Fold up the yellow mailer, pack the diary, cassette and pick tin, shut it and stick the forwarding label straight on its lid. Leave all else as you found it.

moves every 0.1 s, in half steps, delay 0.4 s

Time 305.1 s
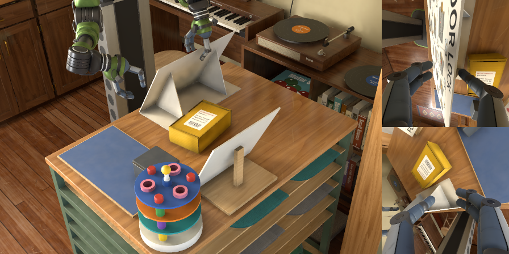C537 R440733617549586515420552471040t500471645i512528647m488528647e392698690 L495728675480597510563521425049t500534646i512468647m488467647e484701763

L501400504
L497402509
L496428510
hold
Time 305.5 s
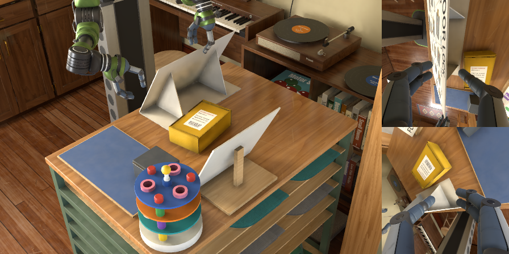C537 R440733617549586516420552471040t500471645i512528647m488528647e392698690 L498716672480597510563521425049t500534646i512468647m488467647e486699756

L499484504
hold
hold
hold
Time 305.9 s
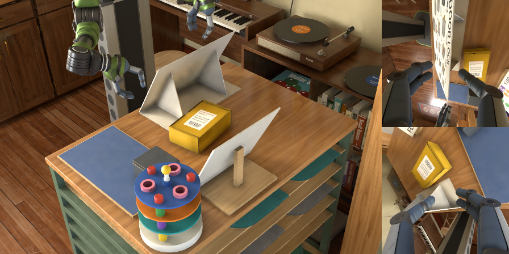C537 R440733617549586515420552471040t500471645i512528647m488528647e392698690 L497704673480597509563520425049t500534646i512468647m488467647e486697750

hold
hold
hold
hold
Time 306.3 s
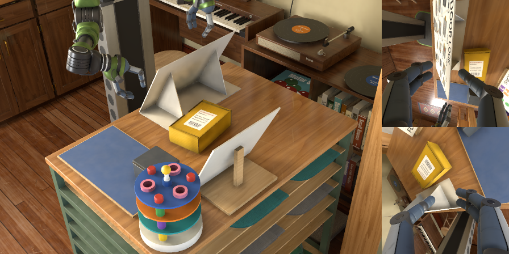C537 R440733617549586516420552471040t500471645i512528647m488528647e392698690 L497703673480597510563521425049t500534646i512468647m488467647e486697749

hold
hold
hold
hold
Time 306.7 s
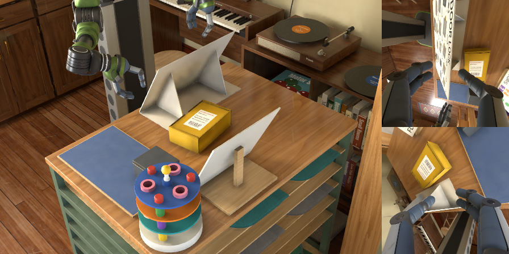C537 R440733617549586515420552471040t500471645i512528647m488528647e392698690 L497703673480597510563521425049t500534646i512468647m488467647e486697749

hold
hold
hold
hold
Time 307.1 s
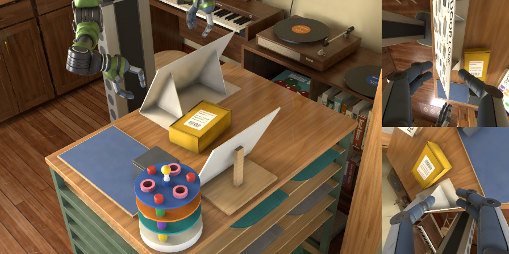C537 R440733617549586516420552471040t500471645i512528647m488528647e392698690 L497703673480597510563521425049t500534646i512468647m488467647e486697749

done
